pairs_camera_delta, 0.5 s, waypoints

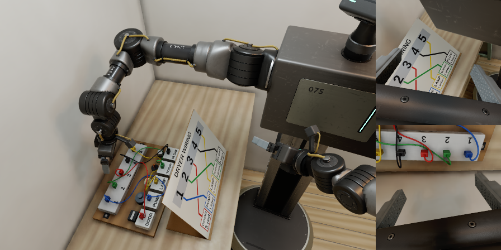R -294 121 990, -16 63 76, -3 77 -64, 110. L 254 63 804, -39 -25 89, 85 28 45, 110. Base. Camera 1058, -6 -64 -77

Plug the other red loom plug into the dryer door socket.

done
